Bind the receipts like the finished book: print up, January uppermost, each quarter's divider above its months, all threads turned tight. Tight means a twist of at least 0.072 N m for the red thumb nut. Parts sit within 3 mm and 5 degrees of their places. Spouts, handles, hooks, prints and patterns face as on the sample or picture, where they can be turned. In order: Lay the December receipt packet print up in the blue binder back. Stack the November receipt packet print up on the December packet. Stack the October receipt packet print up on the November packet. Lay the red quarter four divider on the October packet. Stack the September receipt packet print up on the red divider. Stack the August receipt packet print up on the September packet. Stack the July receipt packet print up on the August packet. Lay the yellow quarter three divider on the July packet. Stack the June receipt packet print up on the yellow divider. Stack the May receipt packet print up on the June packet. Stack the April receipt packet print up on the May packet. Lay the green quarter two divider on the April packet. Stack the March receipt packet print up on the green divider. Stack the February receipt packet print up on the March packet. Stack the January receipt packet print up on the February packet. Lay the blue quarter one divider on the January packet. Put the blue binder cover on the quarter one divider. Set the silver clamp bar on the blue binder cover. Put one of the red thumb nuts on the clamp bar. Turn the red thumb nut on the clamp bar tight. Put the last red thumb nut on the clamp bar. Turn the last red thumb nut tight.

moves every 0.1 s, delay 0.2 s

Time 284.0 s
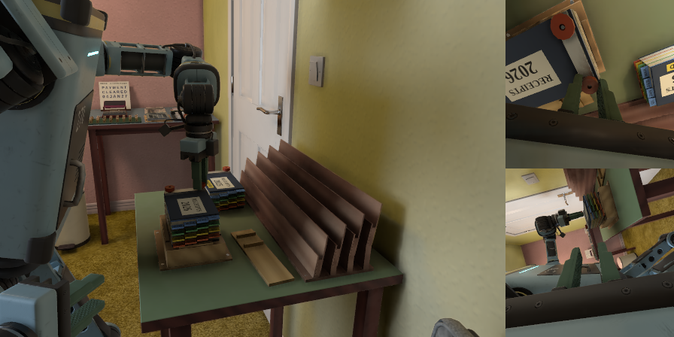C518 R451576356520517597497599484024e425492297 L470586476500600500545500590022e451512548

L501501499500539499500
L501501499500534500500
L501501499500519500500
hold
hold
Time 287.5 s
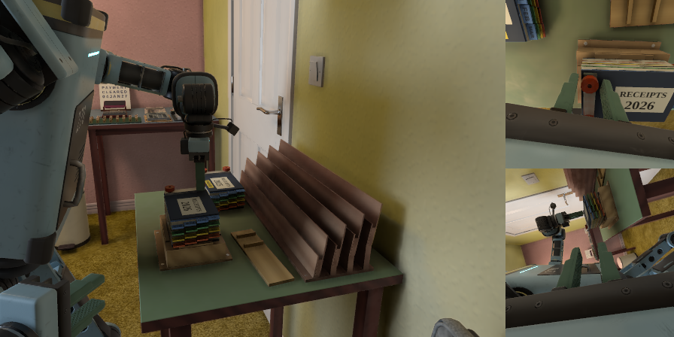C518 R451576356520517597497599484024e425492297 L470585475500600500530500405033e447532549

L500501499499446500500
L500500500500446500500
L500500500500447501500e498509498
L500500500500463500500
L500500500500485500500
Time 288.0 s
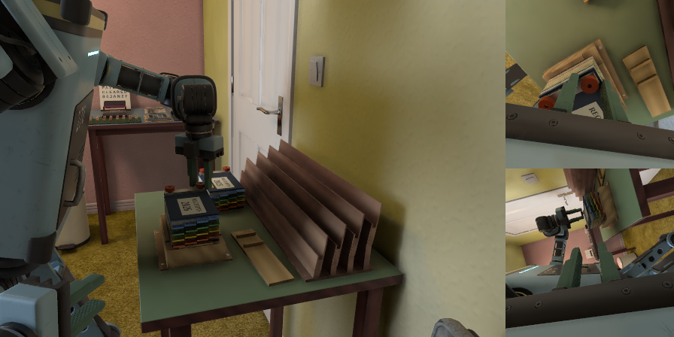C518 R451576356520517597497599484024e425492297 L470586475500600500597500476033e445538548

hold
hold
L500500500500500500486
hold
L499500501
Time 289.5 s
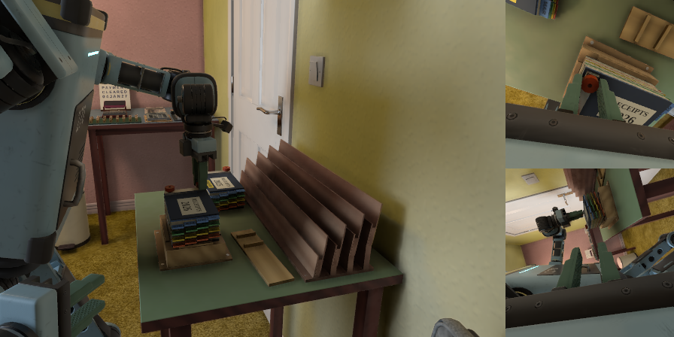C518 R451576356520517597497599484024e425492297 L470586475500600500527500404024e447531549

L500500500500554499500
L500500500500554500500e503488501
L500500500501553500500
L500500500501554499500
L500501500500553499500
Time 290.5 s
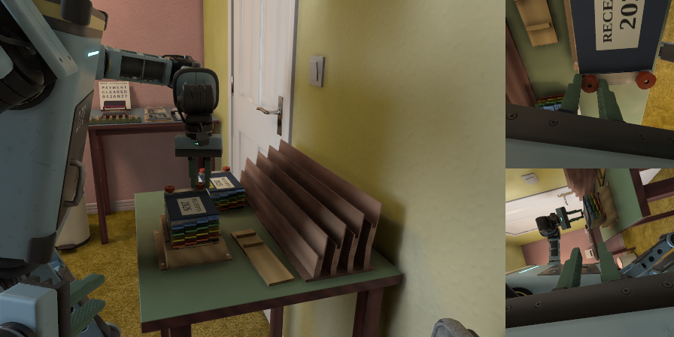C518 R451576356520517597497599484024e425492297 L470586476500600499402500521024e449521550

L500501500500554499500
L500501500500554499500
L499501500500554499500e502490499
L499501500500553500500
L499501500500553500500
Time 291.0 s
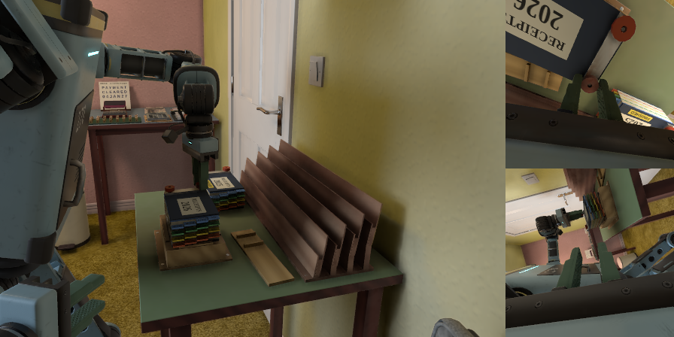C518 R451576356520517597497599484024e425492297 L470586475500600500466500594024e450516549

L499501500500554499500
L499501500500554499500
L499501501500553500500
L500501501501554500500e502491498
L500501501501547500500
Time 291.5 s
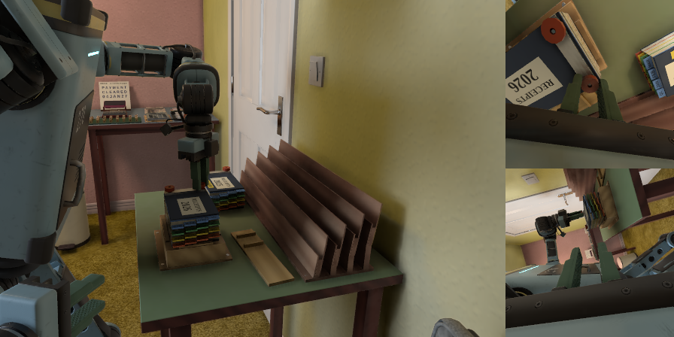C518 R451576356520517597497599484024e425492297 L470586475500600499562500578024e451513549

L500501501500526500500
L500501501500508500500
hold
hold
L500501501500500500510
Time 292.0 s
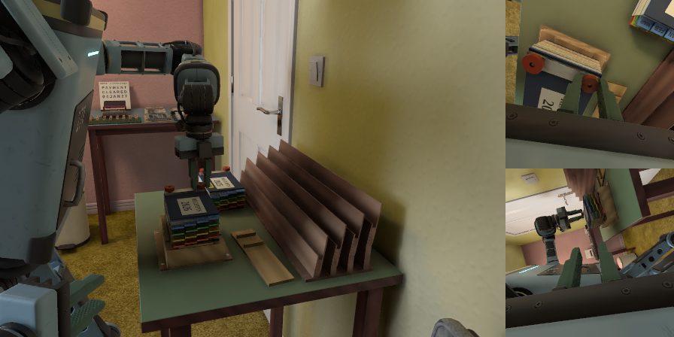C518 R451576356520517597497599484024e425492297 L470586475500600499590500544024e451511548

hold
hold
hold
L500499499500492500500
L500499499500472500500
L500499500500454500500
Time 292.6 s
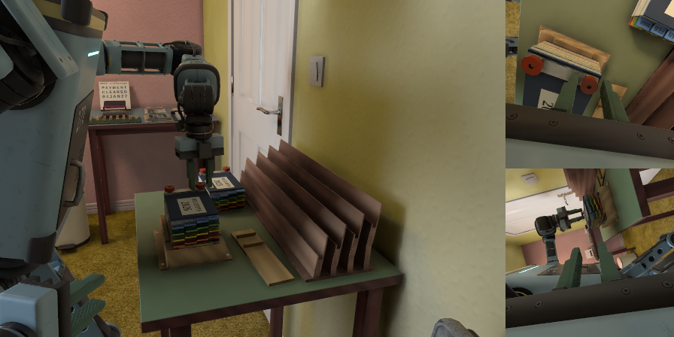C518 R451576356520517597497599484024e425492297 L470586476500600499589500545034e451511548

L500498500500448500500
L500499500500447500500e500503500
L500500500500446500500
L500500500500446500500
L500500500499446500500
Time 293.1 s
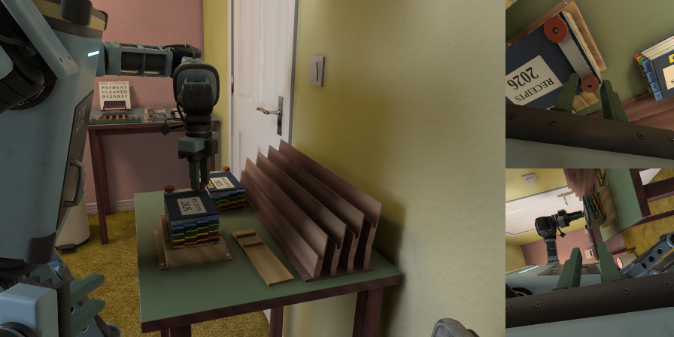C518 R451576356520517597497599484024e425492297 L470585476501600500522500598034e451514549

L500500500499446501500
L500500500499446501500
L500500500500447500500e499505500
L500500500500446500500
L500500500500446500500
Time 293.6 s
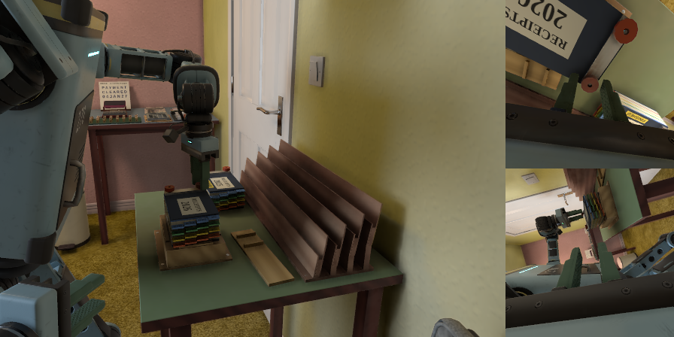C518 R451576356520517597497599484024e425492297 L470585476500600499428500569034e450519549

L500501500500446500500
L500500500499446500500
L500500500499446501500e498506501
L500500500500446501500
L500500500500447500500
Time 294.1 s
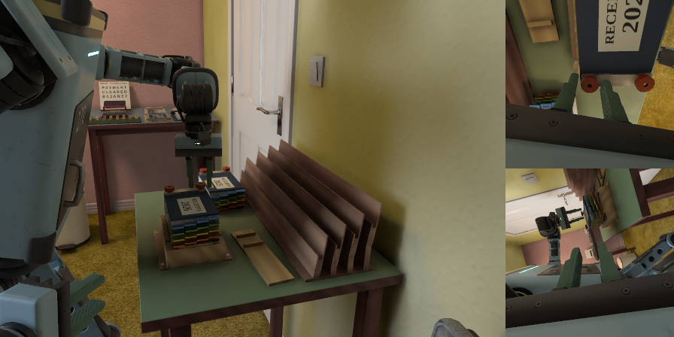C518 R451576356520517597497599484024e425492297 L470585476500600499404500473034e449523550

L500500500500447500500
L500500500500446500500
L500500500500446500500
L500500500500446500500e498508499
L500500500500445500500
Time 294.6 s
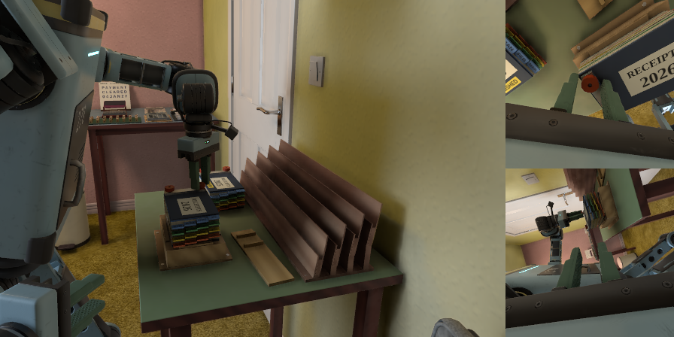C518 R451576356520517597497599484024e425492297 L470585476500600500472500404034e447528550

L500500499499446500500
L500501499499446500500
L501500500500447501500e498509499
L500500500500446501500
L500500500500446500500
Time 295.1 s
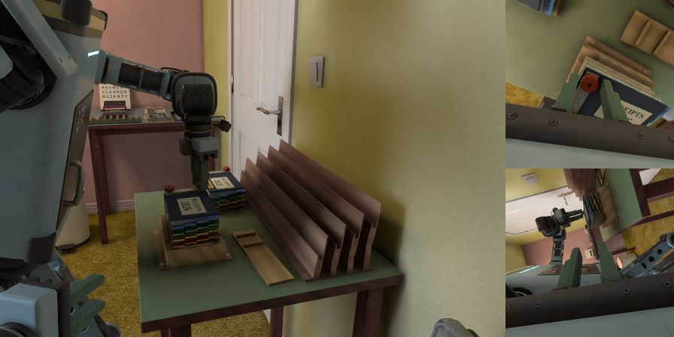C518 R451576356520517597497599484024e425492297 L470585475501600500568499427034e446534549

L500500500500452500500
L500500500500473500500
hold
hold
L500500500500500500485
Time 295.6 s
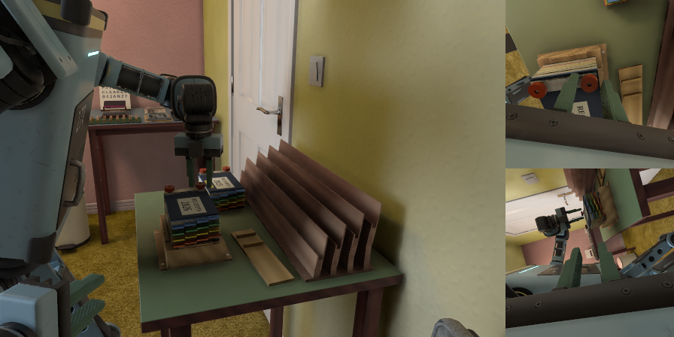C518 R451576356520517597497599484024e425492297 L470585476500600500600500493034e445538548

hold
hold
hold
L499500500500501500500
L499500500500517500500
L500500500500539500500e503489503
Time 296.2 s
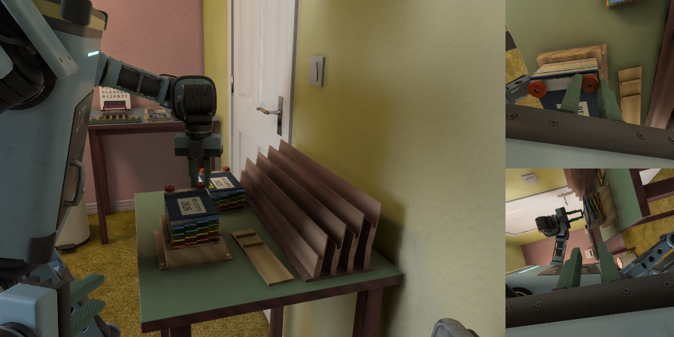C518 R451576356520517597497599484024e425492297 L470585476500600500600500493023e445538548

L500500500500551500500
L500500500500553500500
L500500500500554500500
L500500500500554499500
L500500500500554499500e503487501
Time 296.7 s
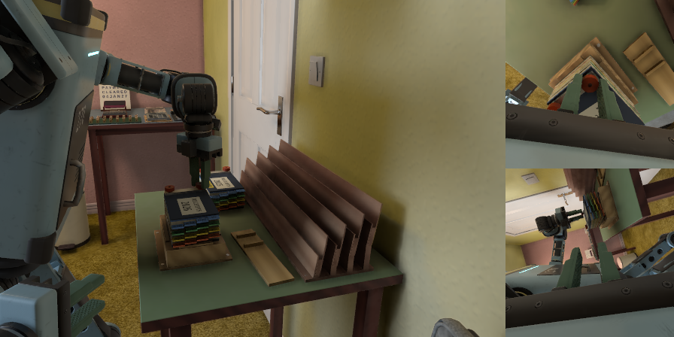C518 R451576356520517597497599484024e425492297 L470585476500600500565500424023e446533549

L500500500501554499500
L500500500501554499500
L500500500500554500500
L500500500500554500500
L500500500501554499500e503489500
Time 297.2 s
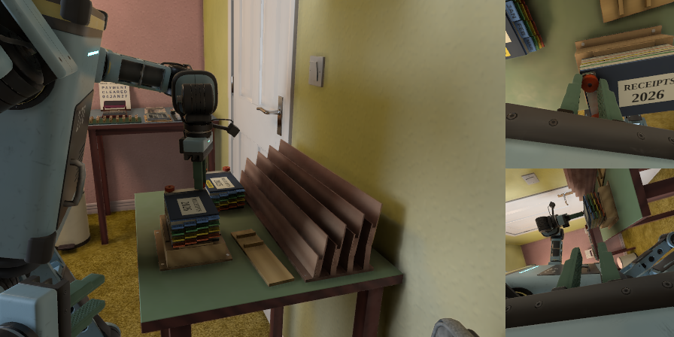C518 R451576356520517597497599484024e425492297 L470585476500600500469500405023e448527550

L500500500501554499500
L500501500500554500500
L500501500500554500500
L500500500500554499500e503490500
L500501500500554499500
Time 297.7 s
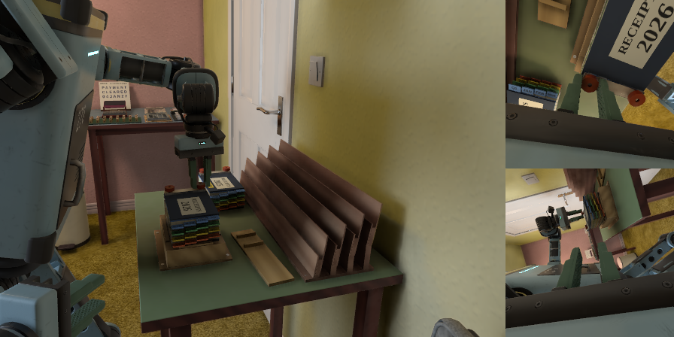C518 R451576356520517597497599484024e425492297 L470585476500600499402500478023e449522550

L500501500500554499500
L500501500500554499500
L500501500500554499500e501491499
L499501500500554499500
L499501500500554500500
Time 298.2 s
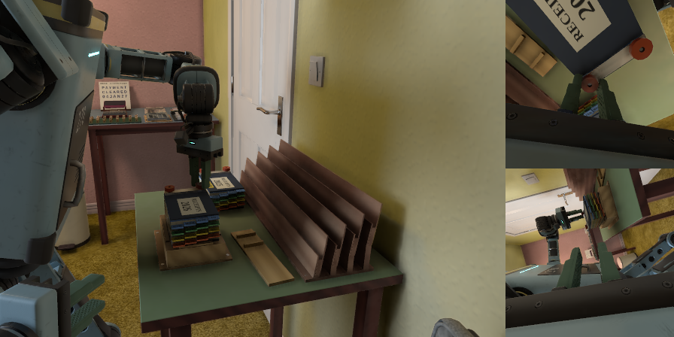C518 R451576356520517597497599484024e425492297 L470585476500600500430500572023e450517549

L499501500500554500500
L499501500500554500500
L499501500500555500500e502491499
L499501500500555500500
L499501500500554500500
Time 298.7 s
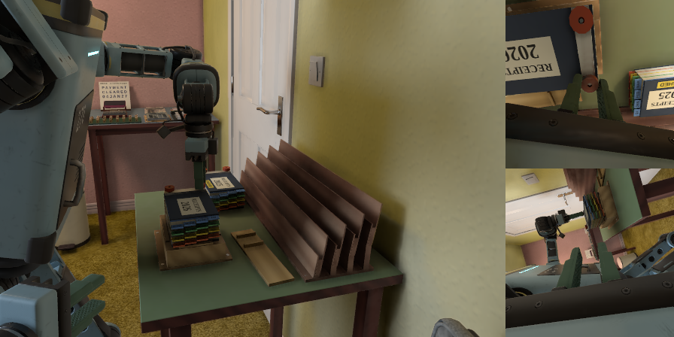C518 R451576356520517597497599484024e425492297 L470585476500600500525500597023e451513549

L499501501500553500500
L499501501500538500500
L500501500500516500500
hold
hold
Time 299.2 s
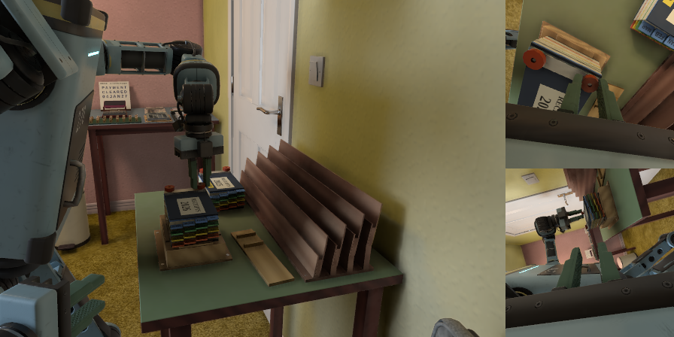C518 R451576356520517597497599484024e425492297 L470585475500600499589500545023e451511548

L500501501500500500510
hold
hold
hold
L500499499500493500500
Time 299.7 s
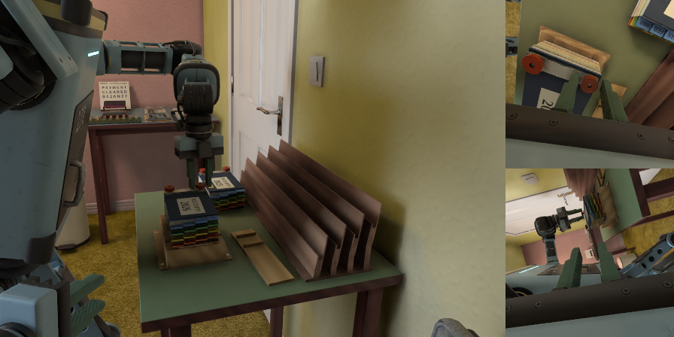C518 R451576356520517597497599484024e425492297 L470586476500600500590500544033e451511548

L500499499500473500500
L500499500500454500500e500502500
L500499500500447500500
L500499500500446500500
L500500500499446500500
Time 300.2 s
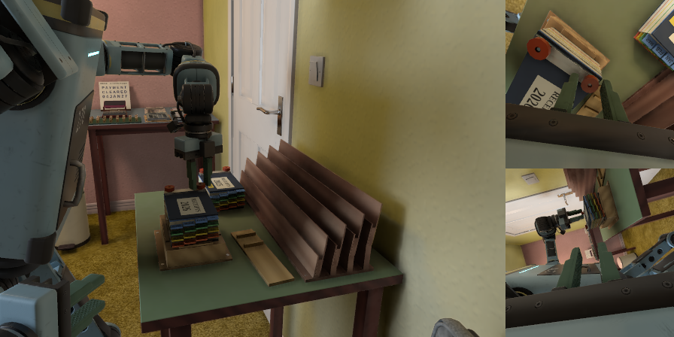C518 R451576356520517597497599484024e425492297 L470585476500600500559500580033e451512549

L500500500499446500500
L500500500500446501500
L500500500500446501500e499505500
L500501500500447500500
L500500500500446500500
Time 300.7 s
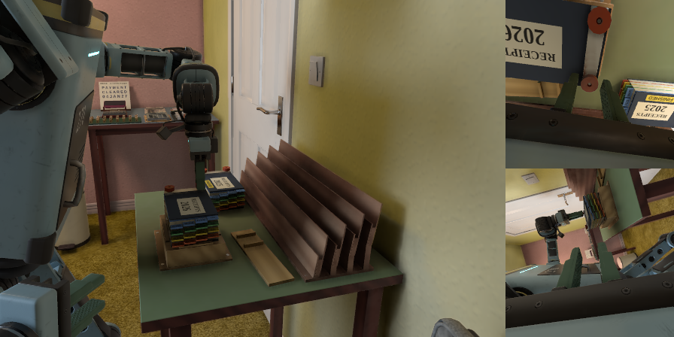C518 R451576356520517597497599484024e425492297 L470585476500600500461500592033e450517549

L500501500499446500500
L500500500499446500500
L500500500500446500500e499505501
L500500500500446500500
L500500500500446500500
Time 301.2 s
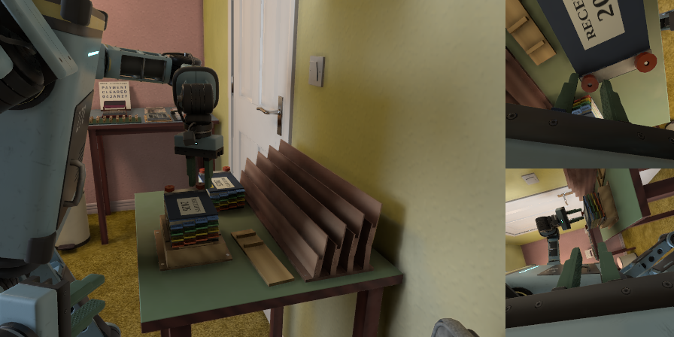C518 R451576356520517597497599484024e425492297 L470585476500600500401500515033e449521550

L500500500499446501500
L500500500499446500500
L500500500500446500500e498507500
L500500500500446500500
L500500500500447501500
